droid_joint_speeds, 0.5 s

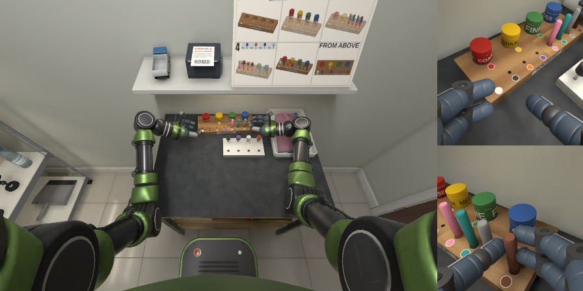R joints 15 24 66 72 -97 12, 704 -172 75, 71 59 -40, 64 -77 1, 7, tips 0 -12 146, 12 12 146, -12 12 146. L joints 7 14 94 64 -104 40, 629 109 116, 59 -53 -62, -67 -74 0, 29, tips 0 24 145, 12 -22 147, -12 -23 147. Torso joints 595. Base. Head 0 57. Camera 104 0 787, 54 0 -84, 0 -100 0

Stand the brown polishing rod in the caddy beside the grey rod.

[0.00, 0.00, 0.00, 0.00, 0.00, 0.00, 0.87, 0.000, -0.025, 0.006, 0.000, 0.022, 0.005, 0.000, 0.023, 0.005, 0.00, 0.00, 0.00, 0.00, 0.00, 0.00, 0.77, 0.000, 0.000, 0.000, 0.000, 0.000, 0.000, 0.000, 0.000, 0.000, 0.000, 0.000, 0.000, 0.000, 0.00, 0.00]
